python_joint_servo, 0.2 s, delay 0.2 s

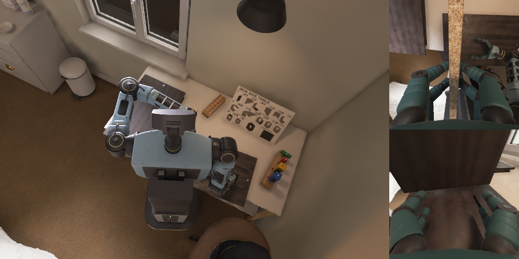R joints -26 -1 34 59 -93 90 126, 180 -193 830, 47 85 -26, 88 -48 0, 99, tips 19 -58 131, 19 58 131, -19 58 131, -19 -58 131. L joints 91 3 -94 120 -91 86 9, 236 -62 1160, 0 0 -100, -31 -95 0, 7, tips 18 12 131, 19 -12 130, -19 -12 131, -19 11 131. Torso joints 910. Base. Camera -301 -19 2448, 40 -6 -91, 3 -100 8
right.servo_j([-0.450, -0.022, 0.592, 1.030, -1.627, 1.572, 2.196])
right.gripper.move(0.099)
right.move_thumb(0.019, -0.058, 0.131)
right.move_index(0.019, 0.058, 0.131)
right.move_middle(-0.019, 0.058, 0.131)
right.move_ring(-0.019, -0.058, 0.131)
left.servo_j([1.593, 0.057, -1.640, 2.097, -1.588, 1.499, 0.155])
left.gripper.move(0.007)
left.move_thumb(0.018, 0.012, 0.131)
left.move_index(0.019, -0.012, 0.130)
left.move_middle(-0.019, -0.012, 0.131)
left.move_ring(-0.019, 0.011, 0.131)
torso.move(0.910)
base.move(0.000, 0.000, 0.000)

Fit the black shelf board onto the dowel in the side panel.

right.servo_j([-0.449, -0.022, 0.592, 1.027, -1.627, 1.572, 2.194])
right.gripper.move(0.100)
right.move_thumb(0.019, -0.058, 0.132)
left.servo_j([1.591, 0.057, -1.643, 2.098, -1.591, 1.497, 0.155])
left.gripper.move(0.000)
left.move_thumb(0.019, -0.022, 0.108)
left.move_index(0.019, 0.036, 0.075)
left.move_middle(-0.019, 0.036, 0.078)
left.move_ring(-0.020, -0.037, 0.083)
